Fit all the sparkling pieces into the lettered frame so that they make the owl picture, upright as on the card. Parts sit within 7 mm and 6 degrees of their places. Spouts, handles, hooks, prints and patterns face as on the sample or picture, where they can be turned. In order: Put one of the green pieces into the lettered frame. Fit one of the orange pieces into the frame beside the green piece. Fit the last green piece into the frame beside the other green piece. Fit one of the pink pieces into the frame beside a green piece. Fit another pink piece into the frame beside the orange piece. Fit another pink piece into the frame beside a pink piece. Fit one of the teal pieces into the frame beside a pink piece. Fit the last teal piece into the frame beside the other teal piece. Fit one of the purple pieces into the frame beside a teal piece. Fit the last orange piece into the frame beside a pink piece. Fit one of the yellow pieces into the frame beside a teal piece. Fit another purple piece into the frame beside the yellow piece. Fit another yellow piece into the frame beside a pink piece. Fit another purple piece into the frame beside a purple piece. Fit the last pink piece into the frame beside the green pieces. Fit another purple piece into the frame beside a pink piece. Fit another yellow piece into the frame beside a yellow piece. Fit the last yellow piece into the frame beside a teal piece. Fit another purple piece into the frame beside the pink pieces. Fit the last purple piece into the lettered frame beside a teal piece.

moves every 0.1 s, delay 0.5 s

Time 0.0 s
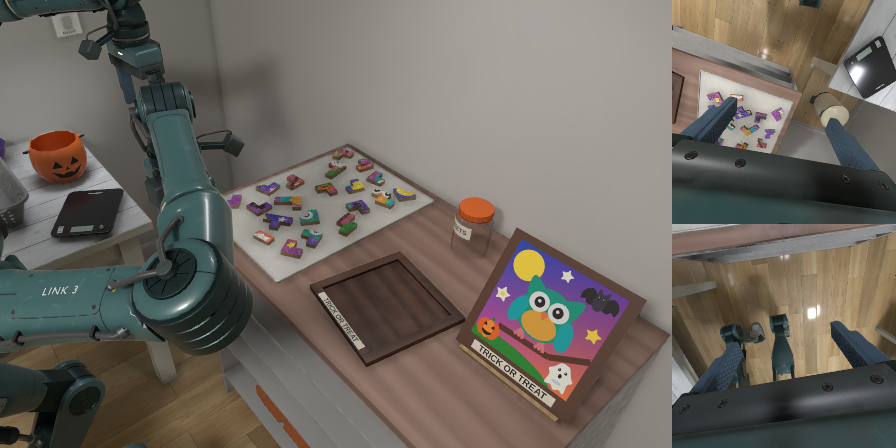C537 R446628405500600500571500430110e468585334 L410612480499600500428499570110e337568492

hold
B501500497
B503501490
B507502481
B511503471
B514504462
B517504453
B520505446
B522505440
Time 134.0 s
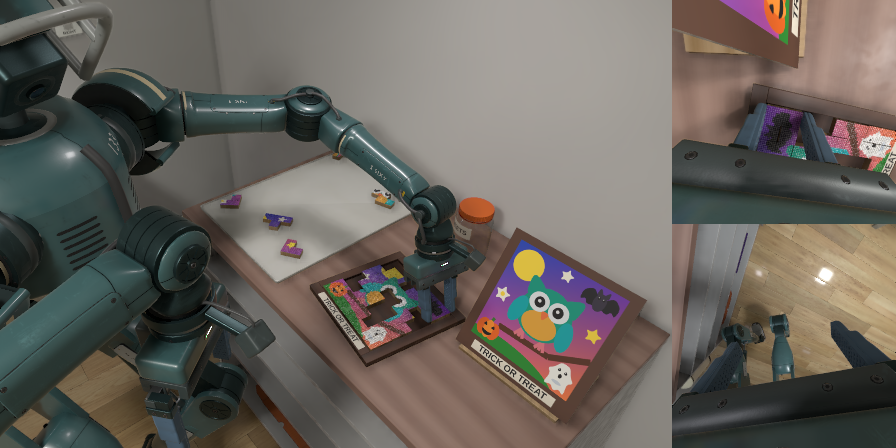C537 R463628336500600500479500402110e415585280 L548685421512597478413500451044e486611479

hold
hold
hold
L500493500
L500485502499499501507e499489505
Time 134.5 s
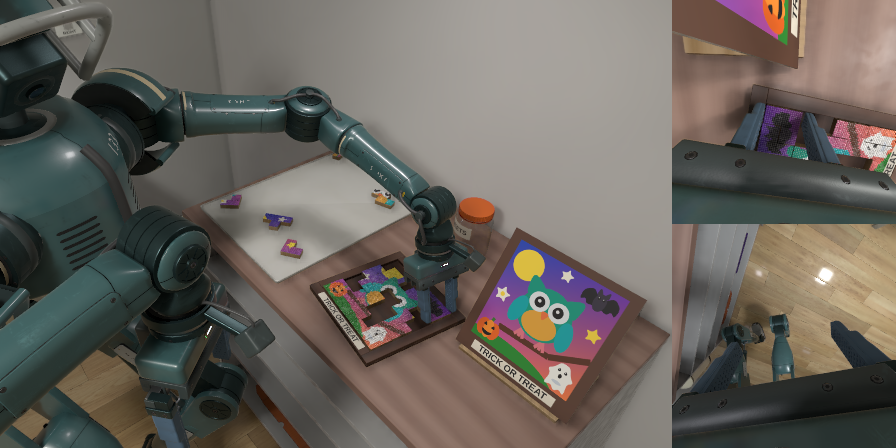C537 R463628336500600500479500402110e415585280 L548685421512597478412500452048e486611479

L498484508499496500500
L495489517500493500500
L493493528499489499500
L491494538498485499500
L487496548498481499500
L486496555499478499500
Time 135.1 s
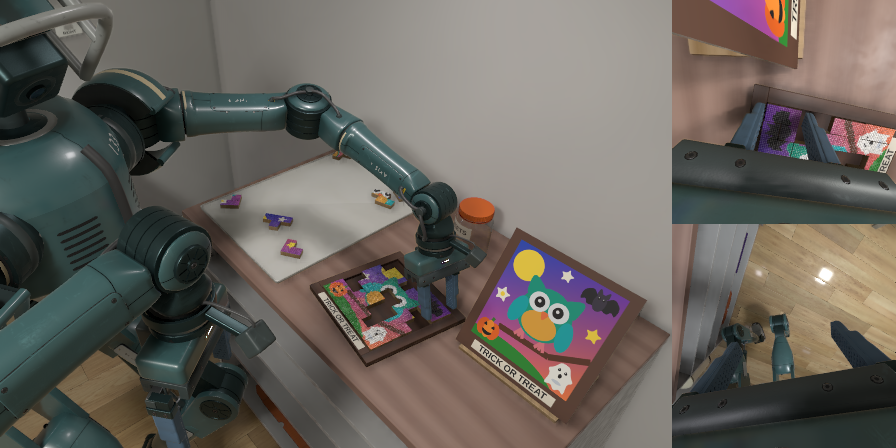C537 R463628336500600500479500402110e415585280 L548681422512597477413499451053e486608482

L484498560499476499500
L484498563498474498500
L483499564499474498500
L484499564499475498500e463499535
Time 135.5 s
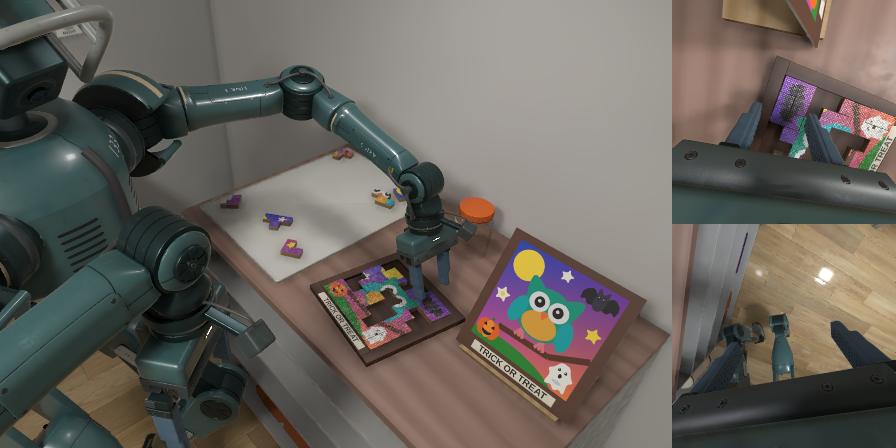C537 R463628336500600500479500402110e415585280 L544678436518596479424500435055e479604498

L483500565499474498500e461499531
L482500565500474498500
L483499564500474498500
L483498566500474498500
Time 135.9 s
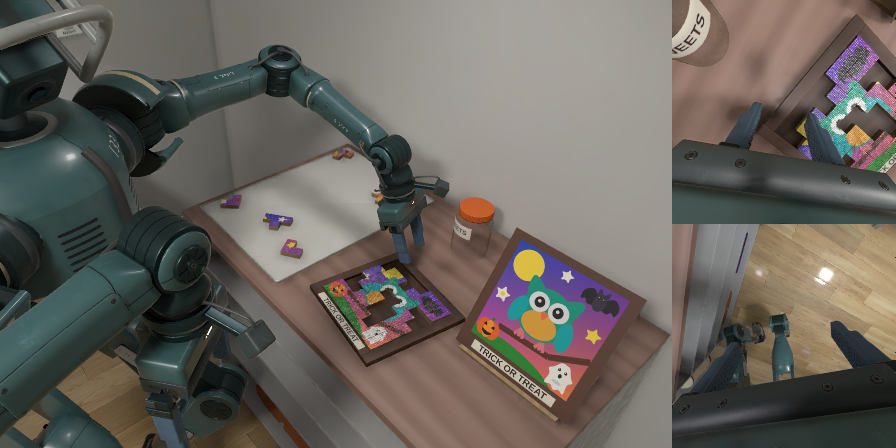C537 R463628336500600500479500402110e415585280 L537677462528595485454500411055e464603518

L482498566500475498500
L482499565501475498500
L482499565502474498500
L482499565502474498500
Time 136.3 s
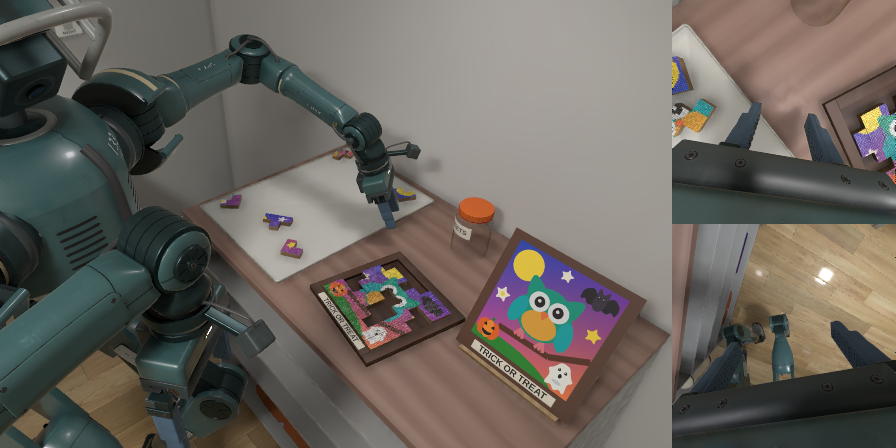C537 R463628336500600500479500402110e415585280 L529677491535594497491500400055e446604531

L481499565501474498500
L481499564501475498500
L481500561502476498500
L483500555502478498500e491503500
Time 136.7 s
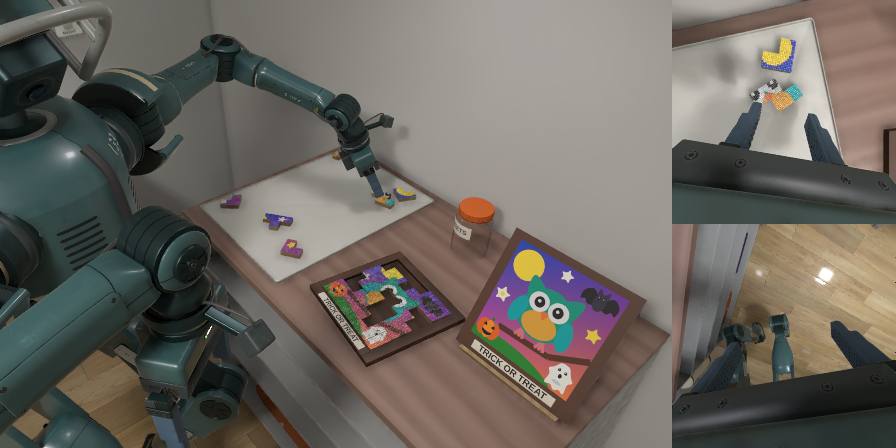C537 R463628336500600500479500402110e415585280 L521676520536592512530500405055e431606537

L486502547502481499500e495503500
L489503537502485499500e500501500
L492505526502490500500e501500499
L495506517501494500500
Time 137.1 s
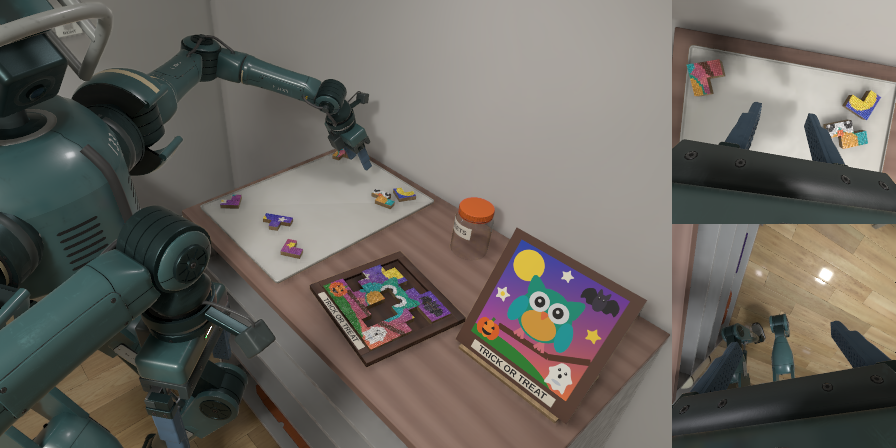C537 R463628336500600500479500402110e415585280 L512675548532591527565500424055e422607538

L498507508500497500500
L499508502500499500500
L500505500
hold
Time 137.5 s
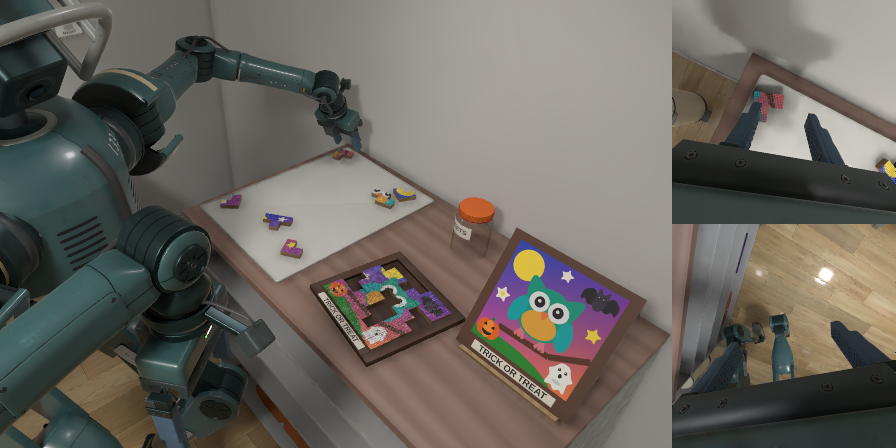C537 R463628336500600500479500402110e415585280 L506676567525589537583501444055e421608539

hold
L499505499
L498511499500499500500
L499513499
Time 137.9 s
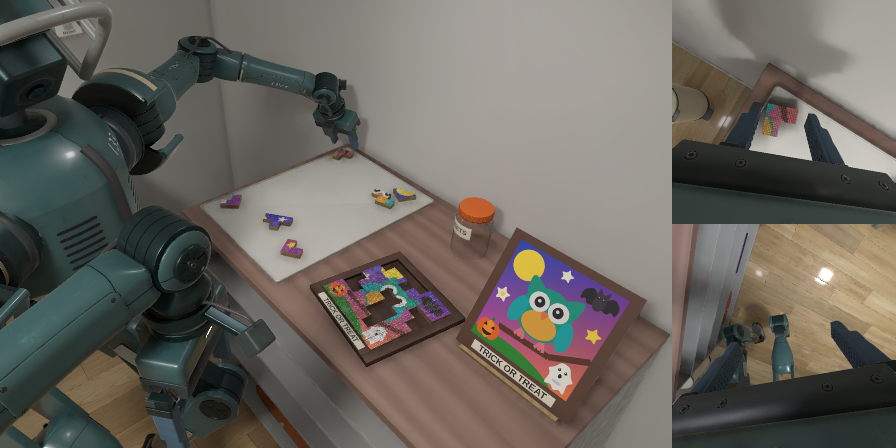C537 R463628336500600500479500402110e415585280 L506679571523589538585501447055e422608538

L500511499
L500506499
hold
hold
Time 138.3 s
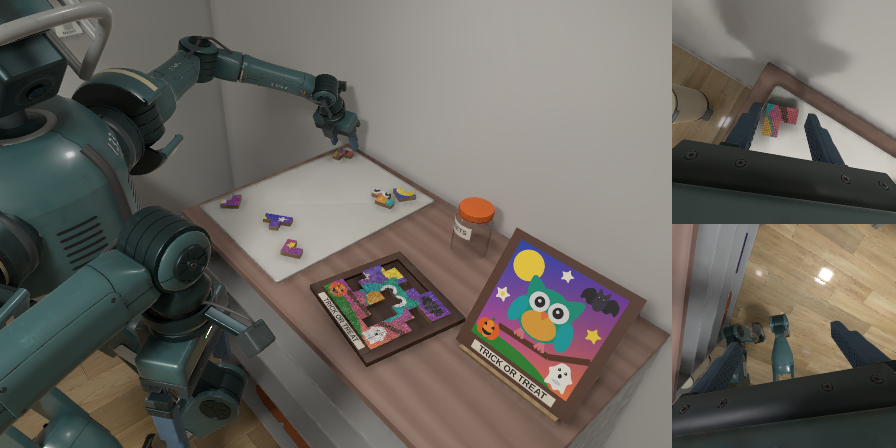C537 R463628336500600500479500402110e415585280 L505681570523589539585501447055e423608538

L500500500500500500487
hold
hold
hold
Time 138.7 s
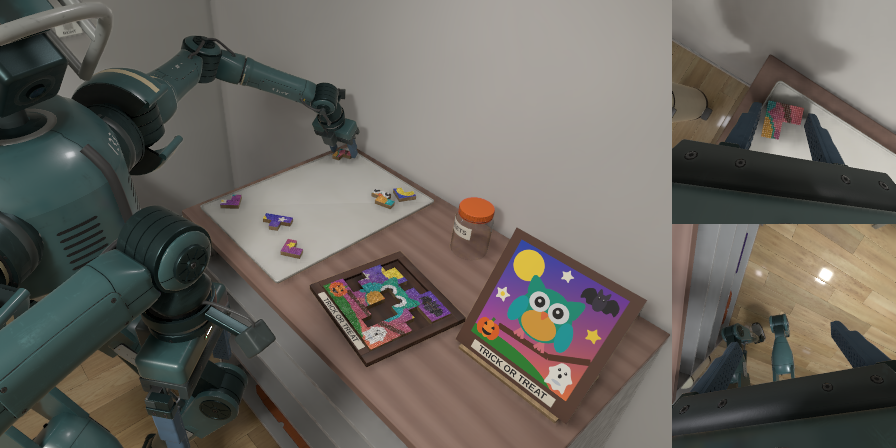C537 R463628336500600500479500402110e415585280 L505685570523589539585501448055e424607538

hold
L500500500500500500497
hold
hold
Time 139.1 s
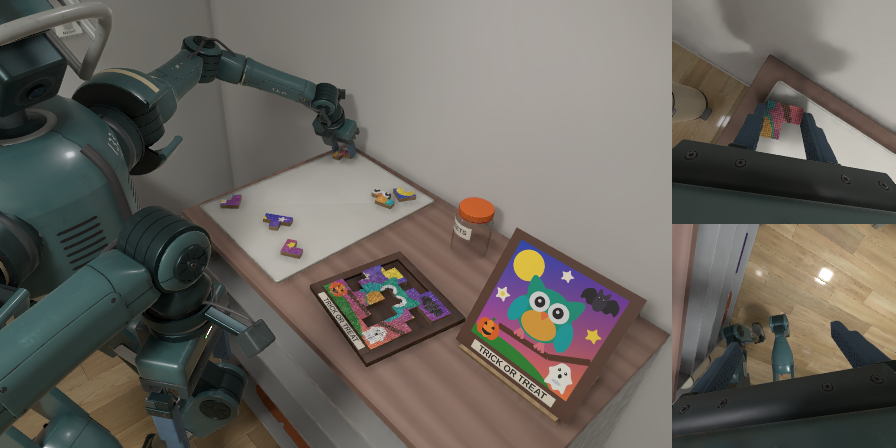C537 R463628336500600500479500402110e415585280 L505685570523589539585501448044e424607538

L500491500
L500484499500501500500
L501485492500503500500
L502490483500507500500
L504493471500511500500
L505495461500515500500
L505497451500519500500
L506498445500522500500e493502500
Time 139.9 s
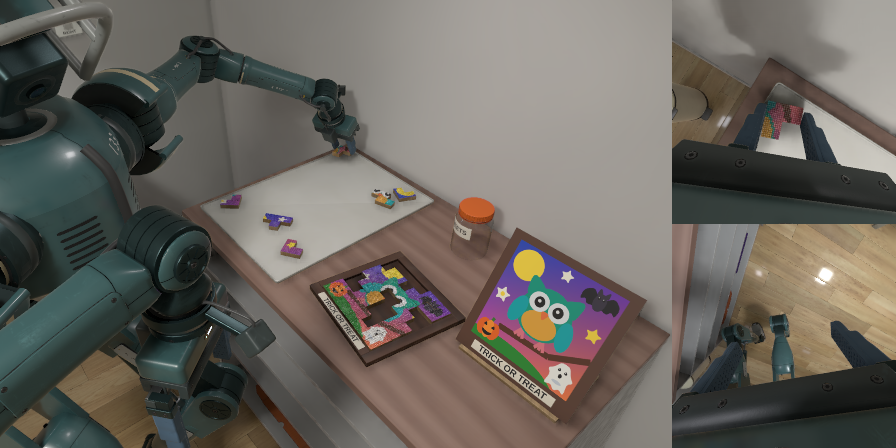C537 R463628336500600500479500402110e415585280 L505681569524589538585501447044e422608538

L507498440500524500500e499503500
L507499436500525500500e503500500
L507500434500526500500e510499499
L507500434499526500500
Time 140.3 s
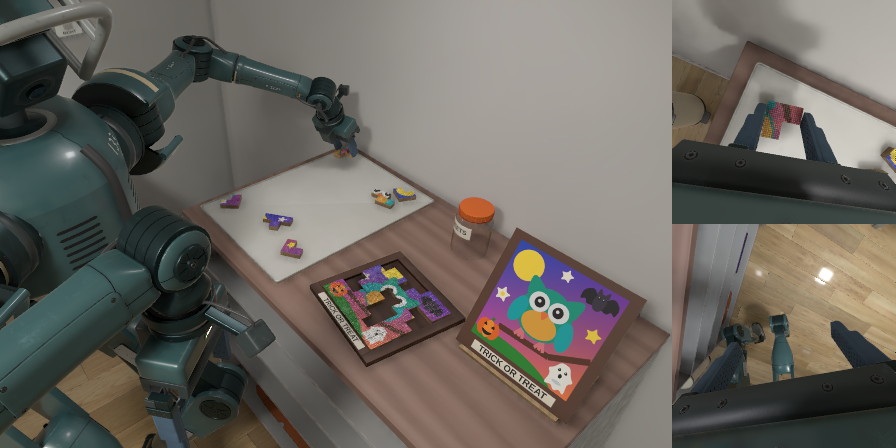C537 R463628336500600500479500402110e415585280 L507678555530589533573501431044e418607539

L506500434499526500500
L506499434500525500500
L506499434500525500500
L506499434499526500500
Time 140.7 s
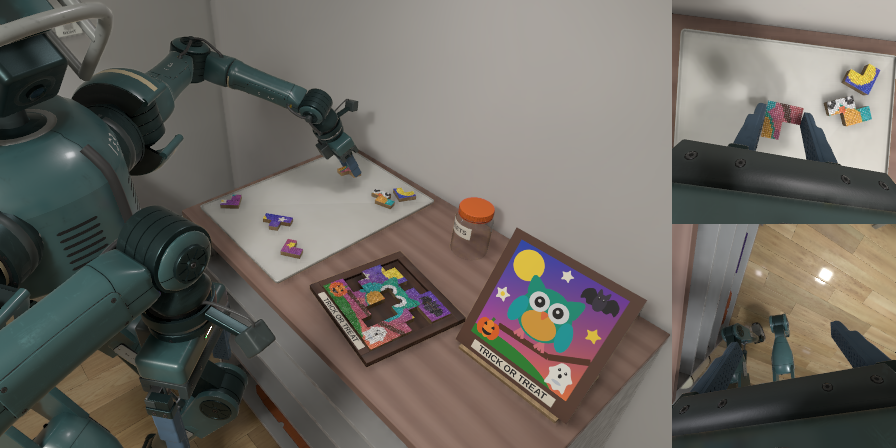C537 R463628336500600500479500402110e415585280 L510677528541589520543501410044e420608539

L505499434499526500500e536496490
L505499435500525500500e539494486
L504499434500526500500e542494482
L504500434500526501500e542494477
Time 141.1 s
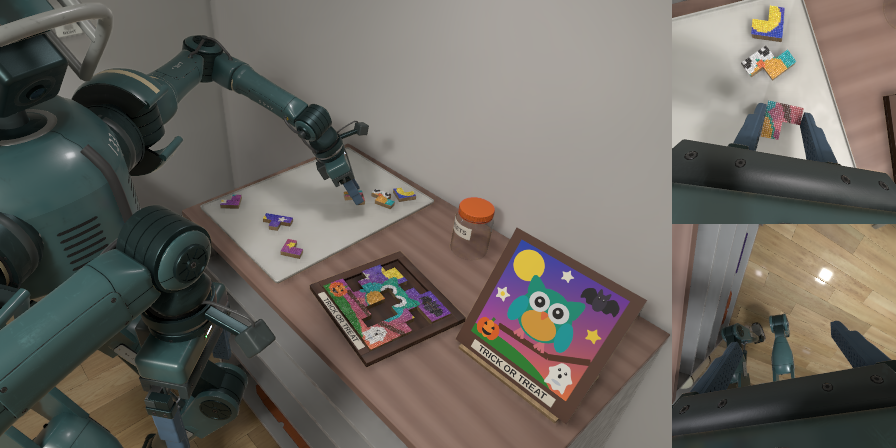C537 R463628336500600500479500402110e415585280 L513677499545589503505501400044e430607537

L504499435500525500500e542495473
L504499437499525500500e539495471
L503500439499524500500e537495468
L503501444500522500500
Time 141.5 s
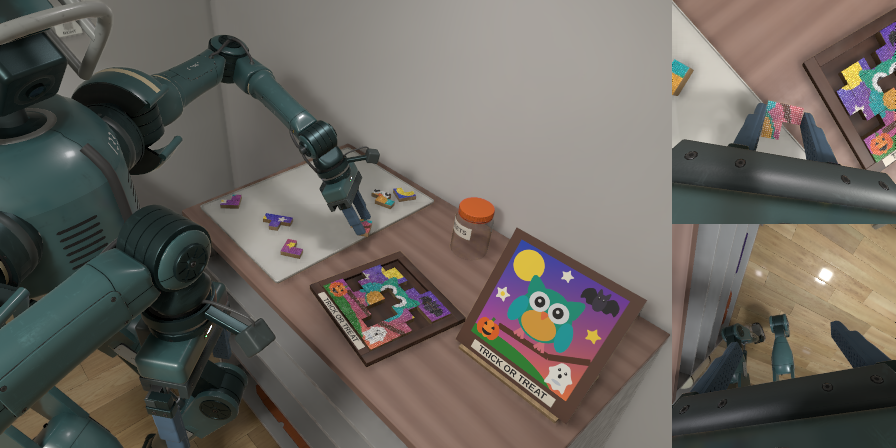C537 R463628336500600500479500402110e415584280 L515676469542589485466501406044e447605530

L502502454500518500500
L501503463499515500500
L501505474499510500500
L501506483500506500500
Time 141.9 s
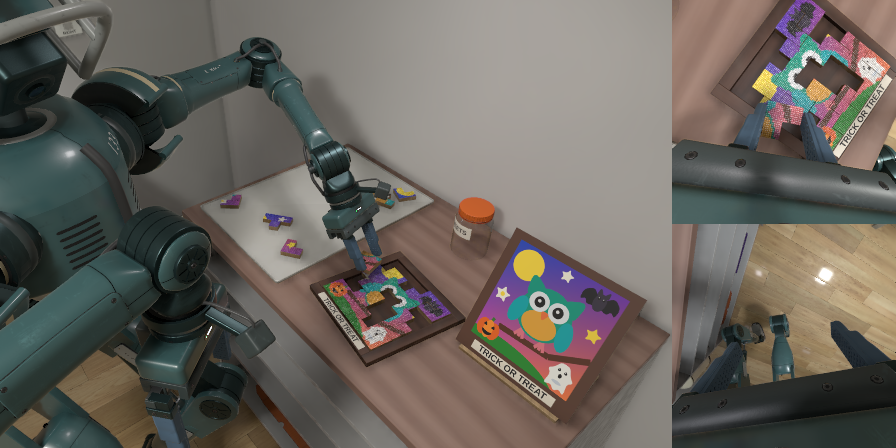C537 R463628336500600500479500402110e415585280 L517676441533589470432500427044e465602517

L501507492500503500500
L500508498
hold
hold
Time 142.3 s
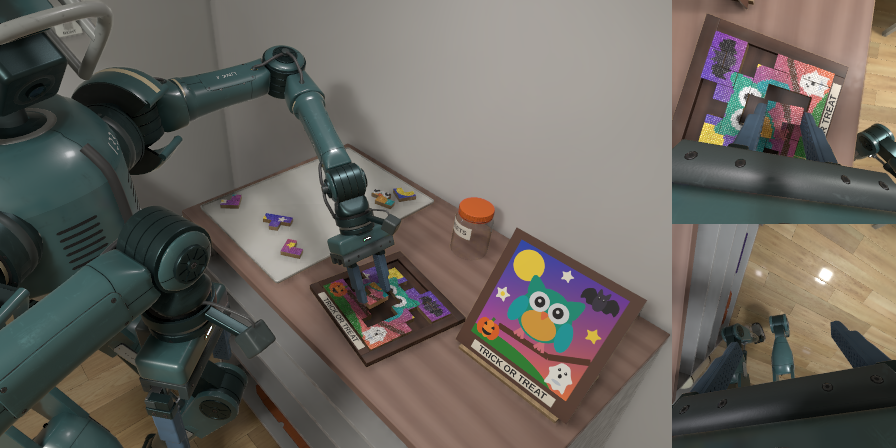C537 R463628336500600500479500402110e415585280 L518678422523589462415500447044e475603505

hold
hold
L500502500
L500505500
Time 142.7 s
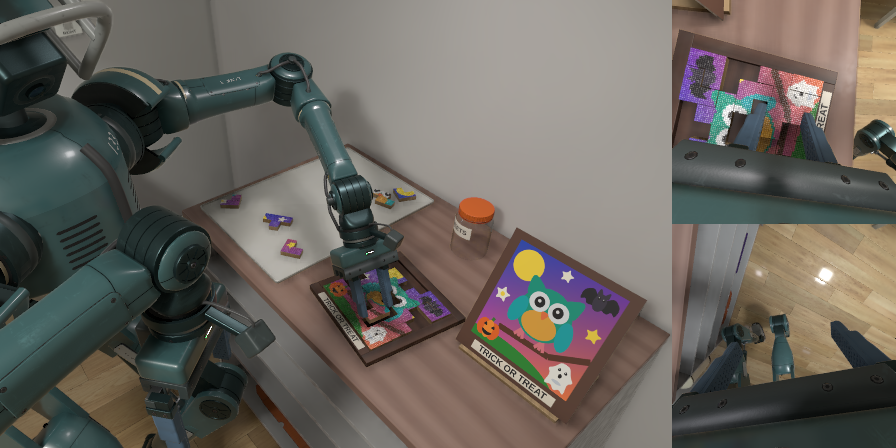C537 R463628336500600500479500402110e415585280 L518681418522589461413499450044e476605503

L500507500
L500506500
L499504499500501499500
hold
hold
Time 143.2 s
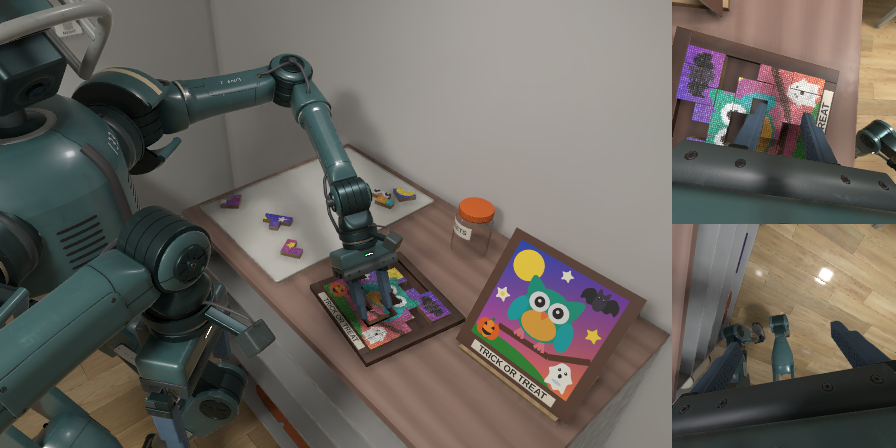C537 R463628336500600500479500402110e415585280 L518682419522589461413499450044e476605503

hold
L500500500500500501504
hold
L500500500500500500500
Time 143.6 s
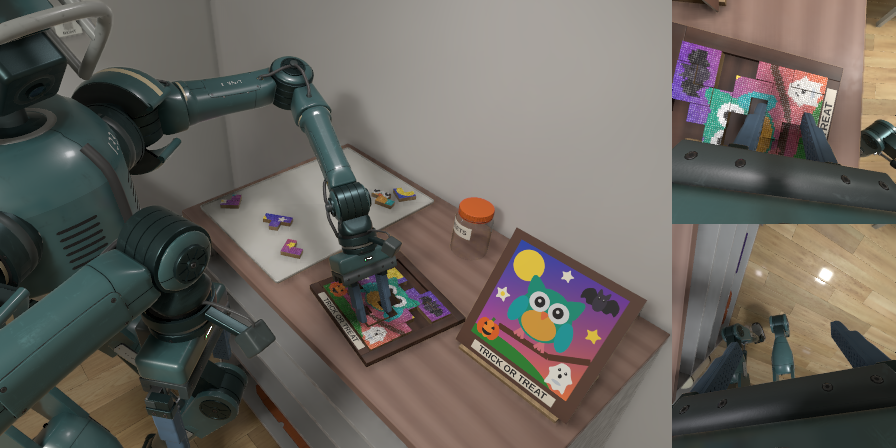C537 R463628336500600500479500402110e415585280 L517684418522589461413500451044e476606503

hold
hold
hold
hold
L500492500
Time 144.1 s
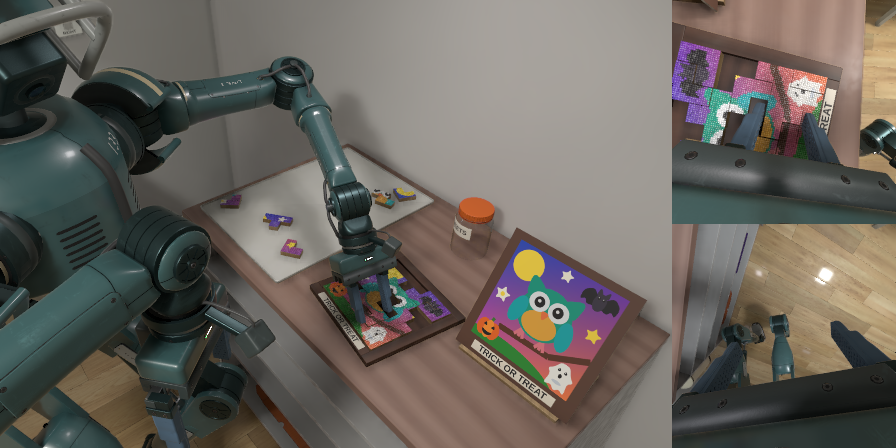C537 R463628336500600500479500402110e415585280 L518684418522589461413499451048e476606503

Re500501500 L500484501500500500507e498489503
L500485508501498500500
L499490518502496501500
L499494530502494502500
L498495539503492502500
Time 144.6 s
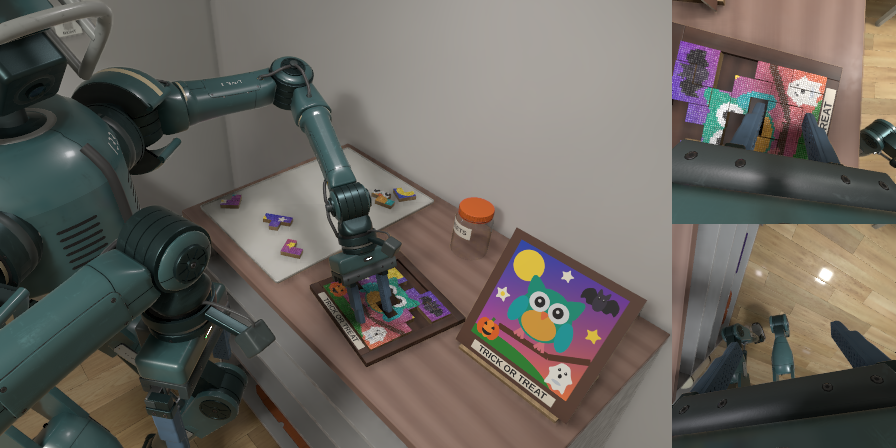C537 R463628336500600500479500402110e415585280 L517683418522589461413500451048e476606503

L495497549504489503500
L492498556505488504500
L488499560505487504500
L483500562505486504500e460499531
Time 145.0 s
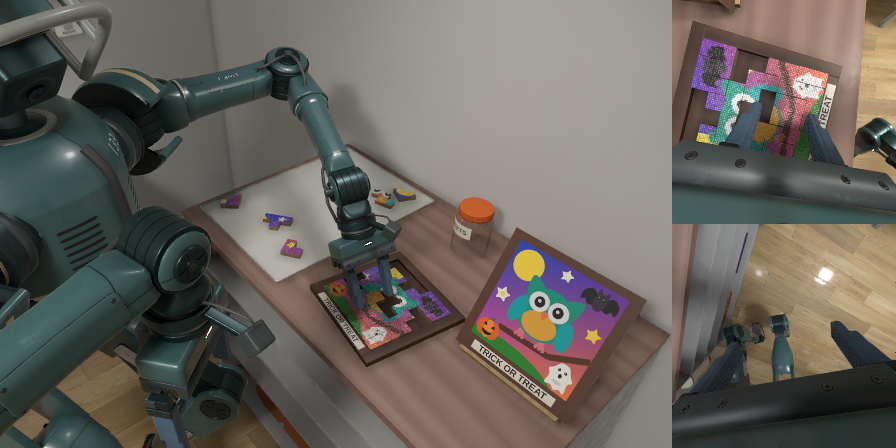C537 R463628336500600500479500402110e415585280 L517677426523590464416500446055e472602509

L478500562505486505500
L474500559504486505500
L468501556504486506500
L463500553504486506500
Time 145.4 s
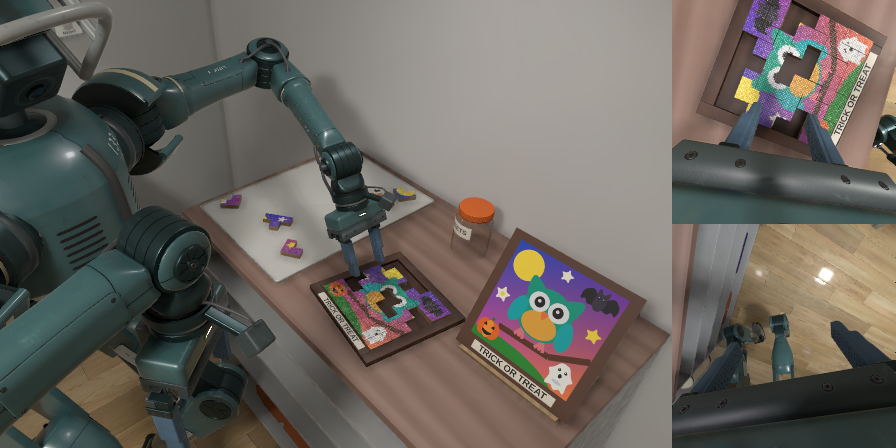C537 R463628336500600500479500402110e415585280 L514676450524594474427500432055e459602522

L459499549504487506500
L454499546504486506500
L450500541503486506500e438515504
L446500537503486506500e436515498
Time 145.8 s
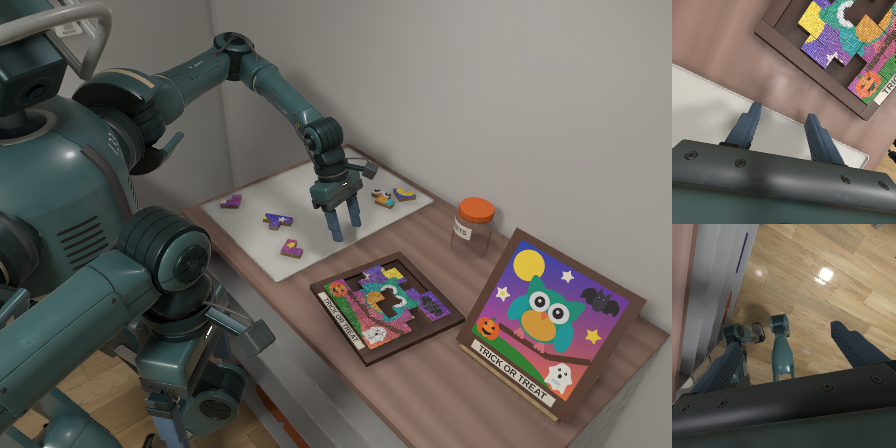C537 R463628336500600500479500402110e415585280 L502676476521597485443499418055e438605534

L443500531502486507500e435511493
L442500528502486507500e438505487
L444501522502487506500e443501482
L447502518502488506500e448499479
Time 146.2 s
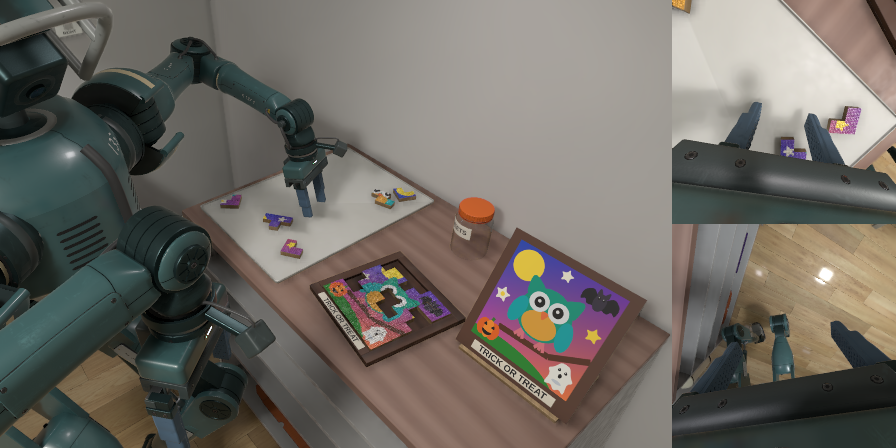C537 R463628336500600500479500402110e415585280 L482676496515599494462500407055e411611539

L455503513501490506500e457498480
L464504509500492505500e467493483
L474505506500495503500e479486488
L483506504501497502500e488483494
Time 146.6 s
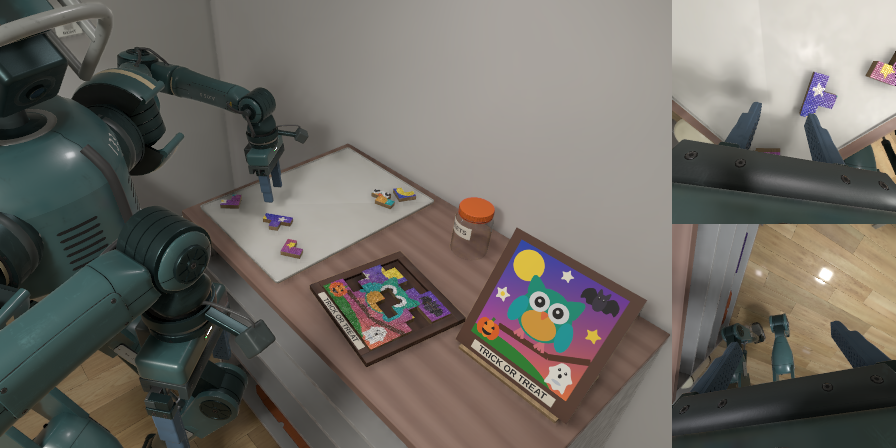C537 R463628336500600500479500402110e415585280 L457675508507600498483500402055e383614534

L492508502e498484500
L498508500e502488503
L500505500
hold
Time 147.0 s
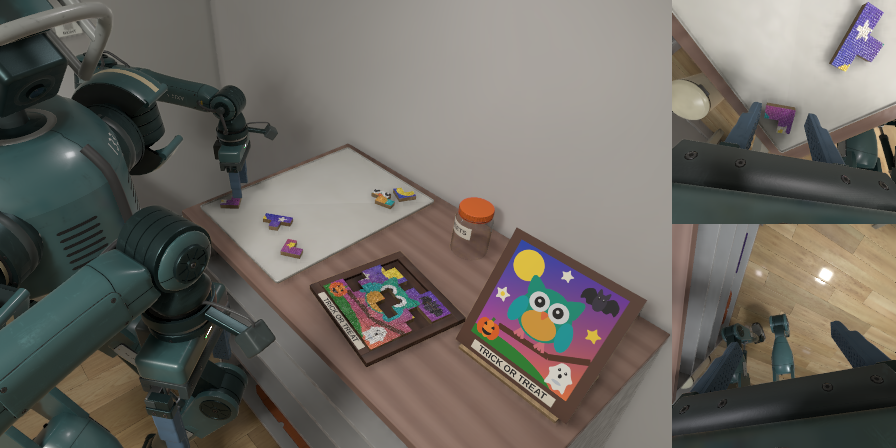C537 R463628336500600500479500402110e415585280 L440677512500600500495500400055e367610526

hold
L501506499499499500500
L501511499e506495504
L501512500e507493505
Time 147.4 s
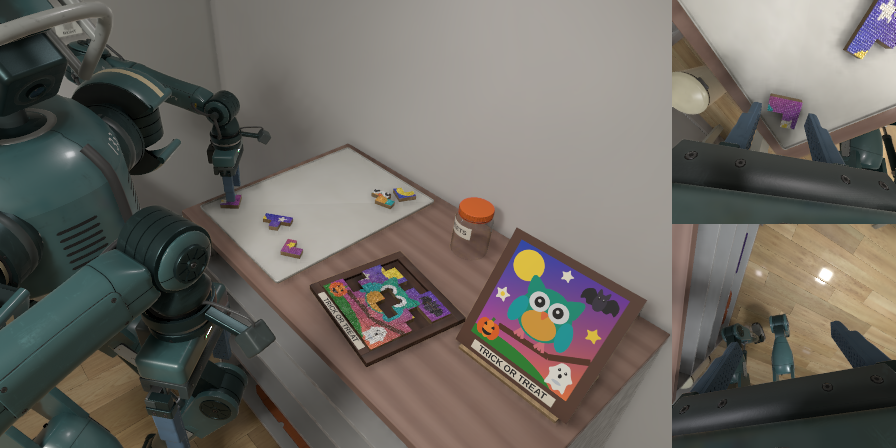C537 R463628336500600500479500402110e415585280 L438680513499600500496500400055e367606526

L500510500e506494504
L500505500e503496502
Le501497501
hold
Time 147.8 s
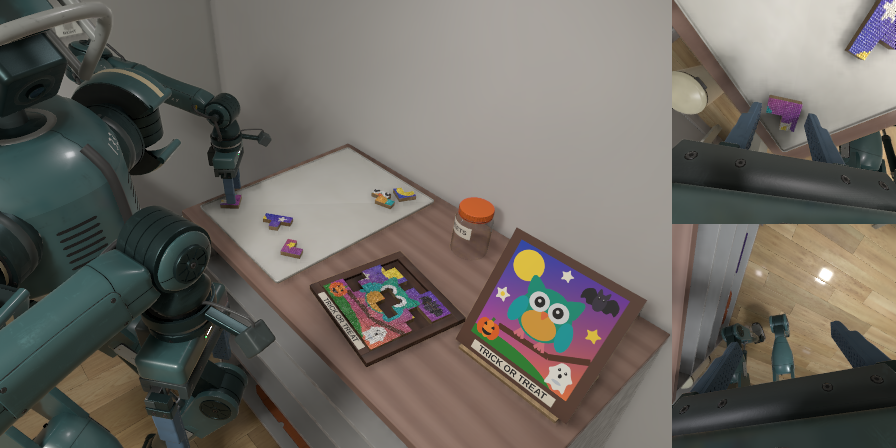C537 R463628336500600500479500402110e415585280 L438682512499600500497499400055e369605527

L500501500500500500487
L500501500
hold
hold
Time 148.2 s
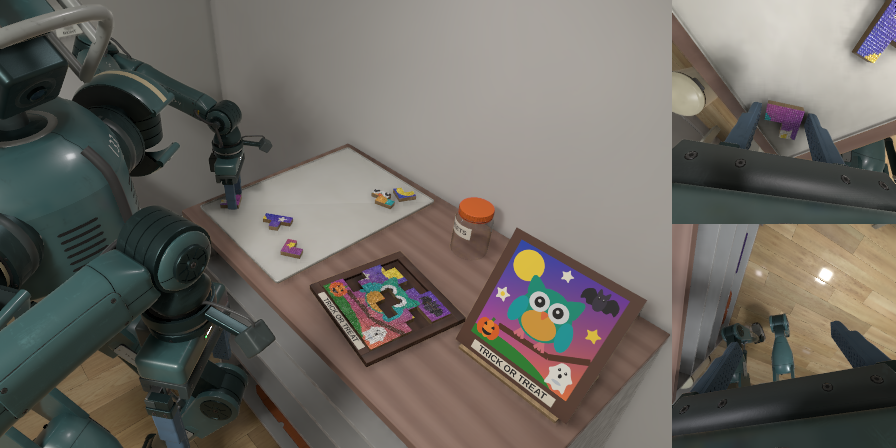C537 R463628336500600500479500402110e415585280 L438685512499600500497500400055e370603528

hold
L500500500500500500497
hold
hold
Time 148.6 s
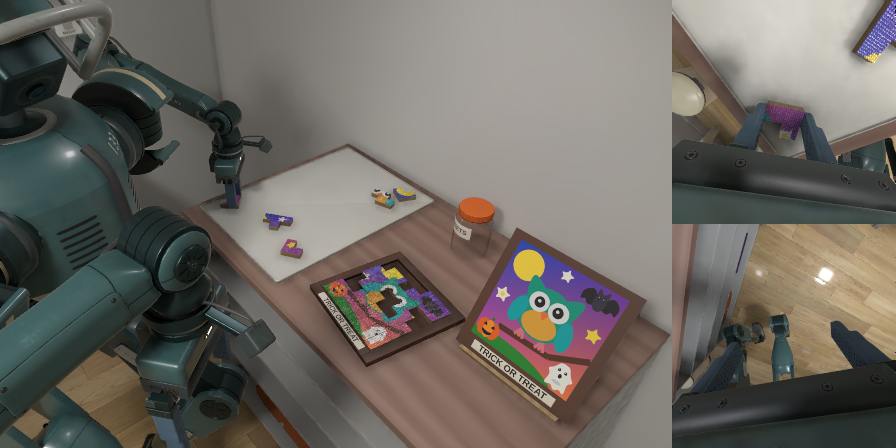C537 R463628336500600500479500402110e415585280 L438685512499600500497500400044e370603528

L500491500
L501483500
L506485498500504500500
L512491497500509500500
L520494496500514500500
L527495493500519500500e529505516
L534496491500524500500e539507517
L539498488500528500500e546506518
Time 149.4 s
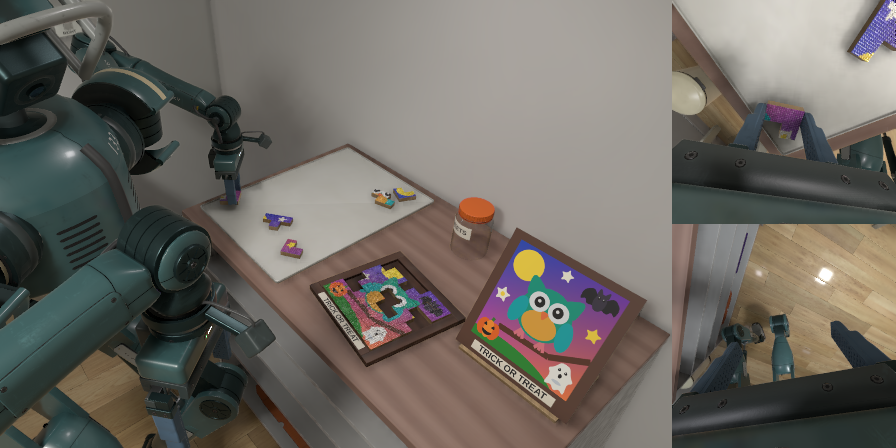C537 R463628336500600500479500402110e415585280 L439681512499600500496500400044e370602528

L541498484500531500500e551505515
L542498482500532499500e553503511
L541499480500532499500e554503507
L540499477500532499500e554503502
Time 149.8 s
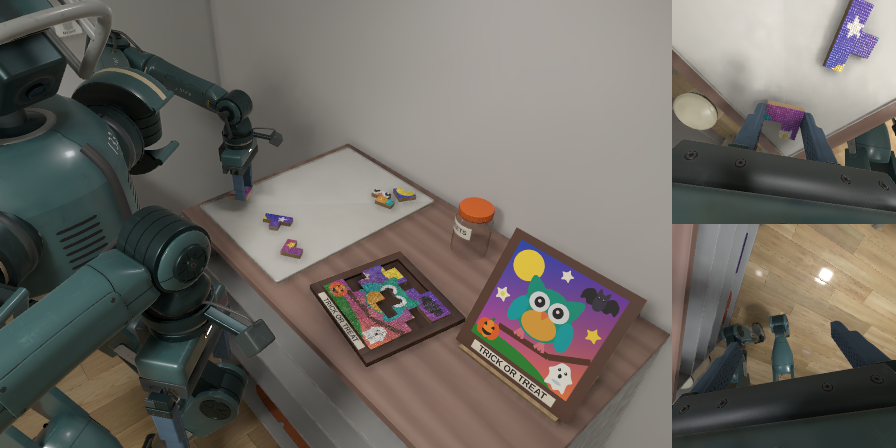C537 R463628336500600500479500402110e415585280 L448678510499600500472500404044e383603534

L538499474500532500500
L536499472500532500500
L534499469500532499500
L532500467500532499500
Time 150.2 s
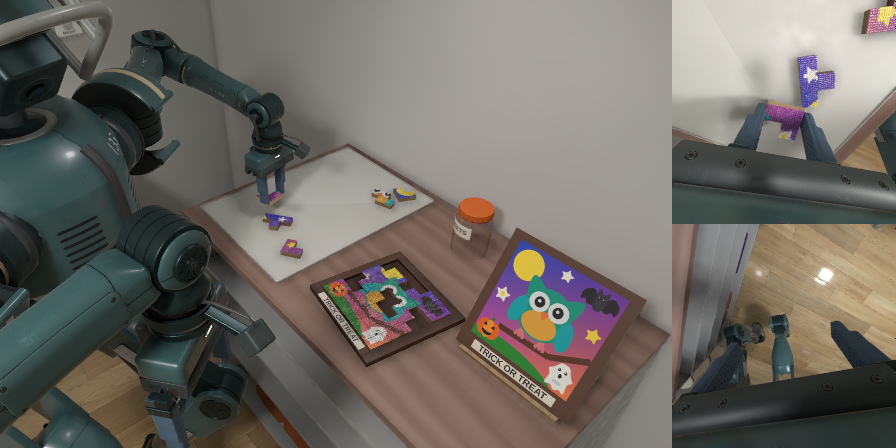C537 R463628336500600500479500402110e415585280 L467677503499600500431499428044e407605539

L530499465500532500500
L527499463500532500500
L524499461500533499500e543498479
L522499460500533499500
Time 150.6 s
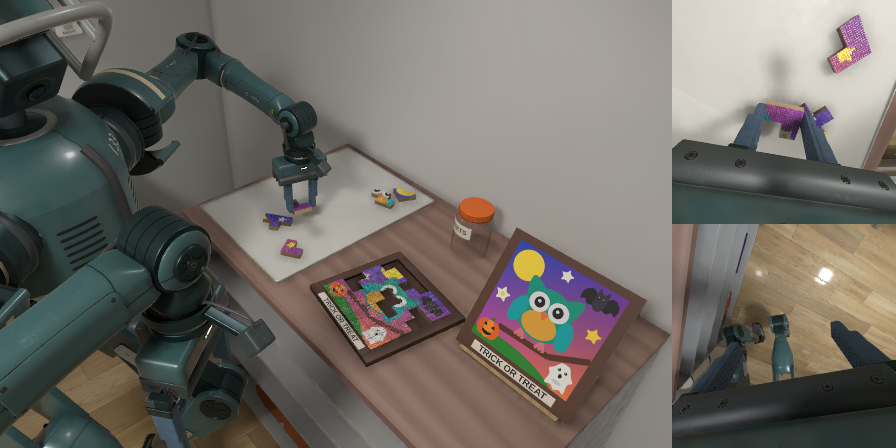C537 R463628336500600500479500402110e415585280 L483677491499600500405499469044e430606537

L520499459500532500500
L516500458500531500500
L514500459499530500500
L511501463499527500500
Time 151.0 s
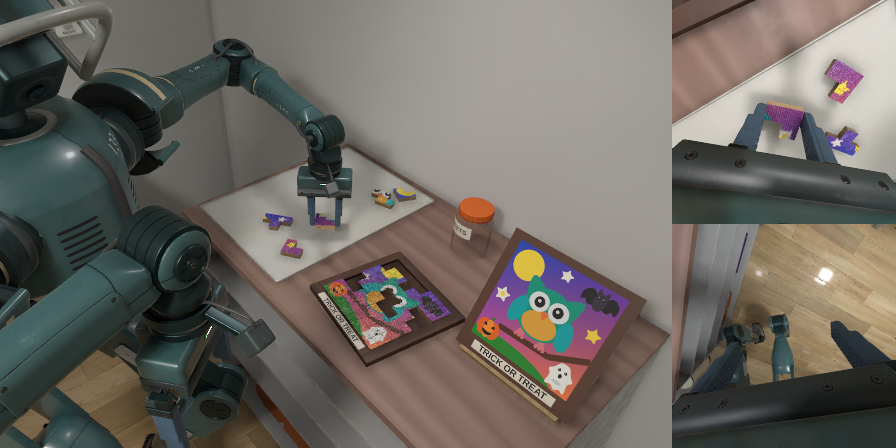C537 R463628336500600500479500402110e415585280 L496677475499600500402499518044e450607529

L508503468500523499500
L505504474500519499500
L504505482500513500500
L503506488500508500500
